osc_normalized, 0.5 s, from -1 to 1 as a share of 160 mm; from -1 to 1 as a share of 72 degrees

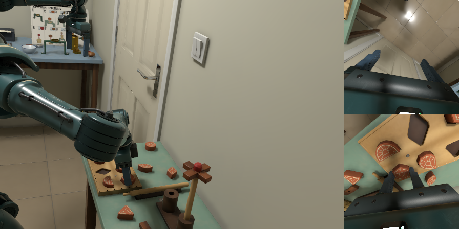R 352 -377 833, 18 -16 -97, 64 77 -1, 41. L 512 165 1093, 0 0 -100, 0 100 0, 110. Base. Camera -249 -979 1465, 72 56 -42, 66 -74 15

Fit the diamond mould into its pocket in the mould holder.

[-0.001, -0.001, 0.048, 0.000, 0.000, 0.000, -0.01, 0.000, 0.000, 0.000, 0.000, 0.000, 0.000, -1.00, 0.000, 0.000, 0.000]
